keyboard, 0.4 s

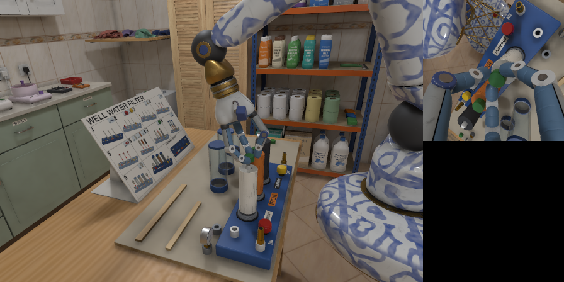R 80 285 550, 35 93 -15, -86 38 34, 19, tips 0 -14 145, 18 7 146, -18 8 146. Base. Camera 1308, -2 41 91, 100 4 0

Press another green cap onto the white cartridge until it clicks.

> a2 f14 w1 x15
